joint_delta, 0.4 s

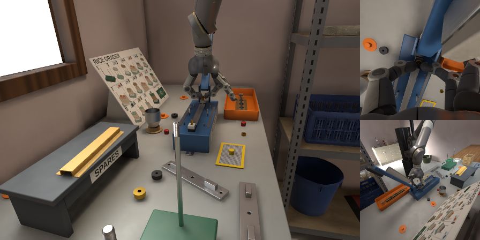R joints 7 57 -52 95 34 51 85, 485 -453 92, -2 -21 -98, -99 -12 5, 7, tips 0 -20 158, 30 110 169, 0 11 160, -30 110 168. Torso joints 786. Base. Camera 482 397 356, 11 -91 -39, -99 -11 -4

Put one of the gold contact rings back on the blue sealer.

R502503503500504496500493t500503498i500500500m500496498r500500500 B500500500
